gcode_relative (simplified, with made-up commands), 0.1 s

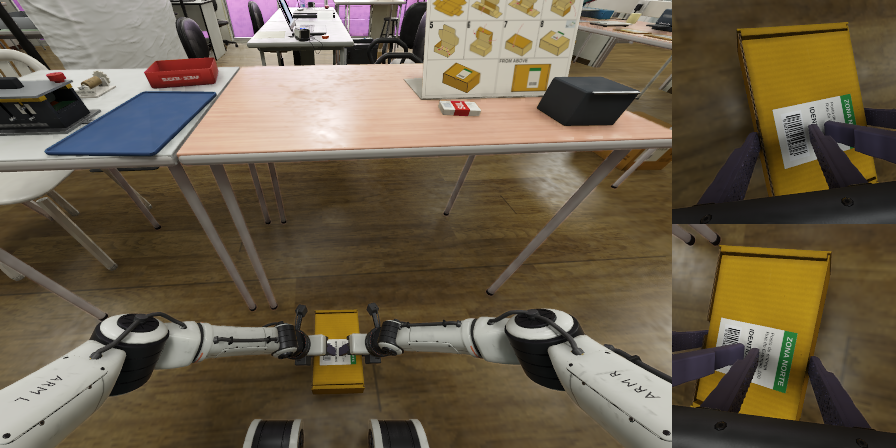R 394 -54 209, 15 31 -94, 7 -95 -30, 65. L 393 46 209, 17 -30 -94, -3 -95 30, 65. Base. Head 0 46. Camera 151 0 1050, 69 0 -72, 0 -100 0

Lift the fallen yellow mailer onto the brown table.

T1 G91 G1 X0.4 Y-0.1 Z9.3 A0.0 B0.0 C0.0 S62.3
T2 G91 G1 X-0.1 Y-0.1 Z9.8 A0.0 B0.0 C0.0 S62.4
